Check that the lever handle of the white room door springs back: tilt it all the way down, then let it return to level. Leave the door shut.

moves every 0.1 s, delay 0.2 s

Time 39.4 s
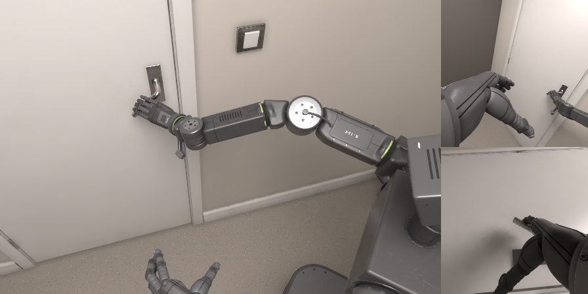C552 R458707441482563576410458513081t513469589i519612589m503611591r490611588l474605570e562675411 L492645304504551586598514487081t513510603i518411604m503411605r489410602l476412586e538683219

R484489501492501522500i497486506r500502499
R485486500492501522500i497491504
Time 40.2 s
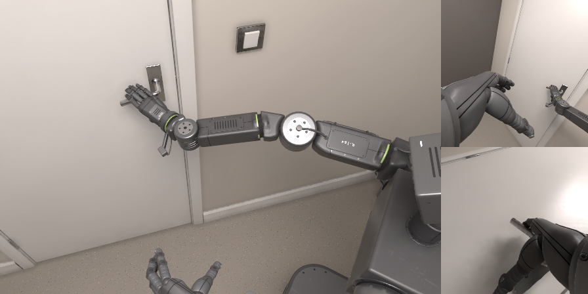C552 R447698440454559566437425523081t513469589i515601595m503611591r490611588l474604571e558680403 L492645304504551586598514487081t513510603i518411604m503411605r489410602l476412586e538683219

R505486497i502504498
R510484491500500502500i501506496
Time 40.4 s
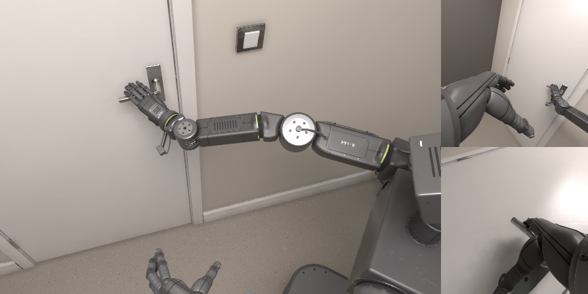C552 R446696440451558565442422524081t513469589i516603594m503611591r490611588l474606569e557681403 L492645304504551586598514487081t513510603i518411604m503411605r489410602l476412586e538683219

R515486485i501505496
R520489478
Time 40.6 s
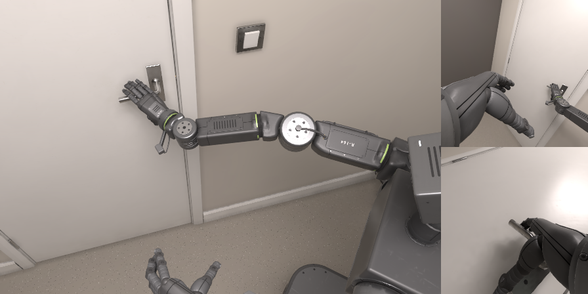C552 R447694439450557565443422525081t513469589i517606593m503611591r490611588l474606569e559677405 L492645304504551586598514487081t513510603i518411604m503411605r489410602l476412586e538683219

R526492472
R530494466
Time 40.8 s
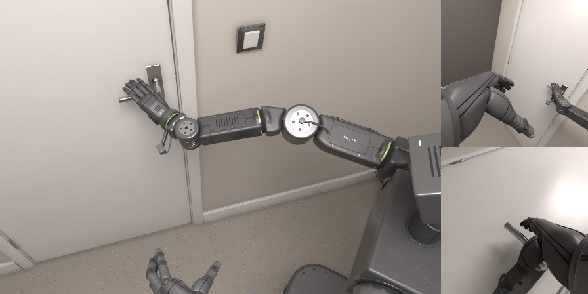C552 R449691436449556565444421524081t513469589i517609590m503611591r490611588l474606569e561673409 L492645304504551586598514487081t513510603i518411604m503411605r489410602l476412586e538683219

R533496463
R531496464e509477505
